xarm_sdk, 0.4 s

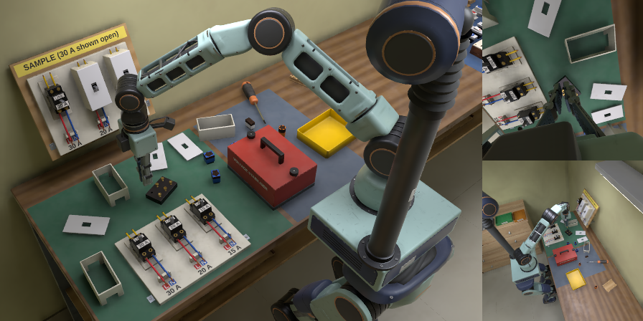R 499 373 895, 0 0 -100, 100 -7 0, 7. Base. Camera -398 763 1920, 55 -44 -71, -62 -79 1
arm.set_servo_cartesian([498.6, 372.9, 895.4, 179.8, 0.0, 85.8])
arm.set_gripper_position(45)
base.move(0.0, 0.0, 0.0)

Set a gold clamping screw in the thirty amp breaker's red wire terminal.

arm.set_servo_cartesian([449.6, 404.3, 941.9, 179.9, 0.2, 111.4])
arm.set_gripper_position(0)
base.move(-0.1, -0.1, 0.0)
